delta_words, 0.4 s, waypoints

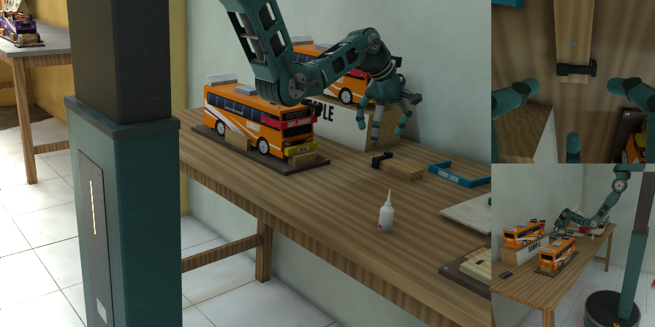R 351 389 1272, 2 99 15, -99 4 -13, 88, tips 0 -52 152, 45 26 152, -45 26 152. Base. Camera 481, 1 36 93, 100 -3 0

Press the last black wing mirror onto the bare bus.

R right 1 down 50 near 1 cw 1 close 1t500500500i500500501m500501500 B500500500
